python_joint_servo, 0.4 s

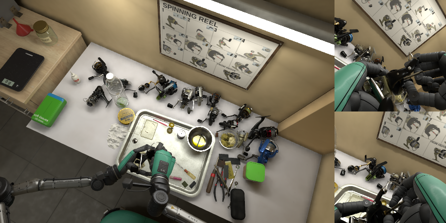R joints 95 39 -86 123 34 -73 98, 522 15 206, 27 34 -90, 96 -4 27, 5, tips 17 32 107, 18 61 108, 6 43 74, -10 41 65, -21 39 59. L joints 65 61 -87 123 127 26 24, 497 15 174, 20 -98 -5, -98 -20 -1, 75, tips 13 -1 124, 24 -94 125, 6 -88 125, -10 -43 55, -22 -42 51. Torso joints 199. Base. Camera 399 -78 1039, 34 12 -93, 35 -94 0
right.servo_j([1.662, 0.687, -1.498, 2.153, 0.598, -1.266, 1.711])
right.gripper.move(0.005)
right.move_thumb(0.017, 0.032, 0.107)
right.move_index(0.018, 0.061, 0.108)
right.move_middle(0.006, 0.043, 0.074)
right.move_ring(-0.010, 0.041, 0.065)
right.move_little(-0.021, 0.039, 0.059)
left.servo_j([1.138, 1.060, -1.515, 2.148, 2.213, 0.458, 0.425])
left.gripper.move(0.075)
left.move_thumb(0.013, -0.001, 0.124)
left.move_index(0.024, -0.094, 0.125)
left.move_middle(0.006, -0.088, 0.125)
left.move_ring(-0.010, -0.043, 0.055)
left.move_little(-0.022, -0.042, 0.051)
torso.move(0.199)
base.move(0.000, 0.000, 0.000)

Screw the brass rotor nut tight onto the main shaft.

right.servo_j([1.672, 0.711, -1.487, 2.157, 0.620, -1.230, 1.667])
right.gripper.move(0.004)
right.move_thumb(0.017, 0.033, 0.107)
left.servo_j([1.139, 1.061, -1.516, 2.149, 2.216, 0.458, 0.421])
left.gripper.move(0.060)
left.move_thumb(0.019, -0.040, 0.121)
left.move_index(0.021, -0.064, 0.124)
left.move_middle(0.004, -0.079, 0.125)
left.move_ring(-0.010, -0.043, 0.056)
left.move_little(-0.021, -0.042, 0.051)
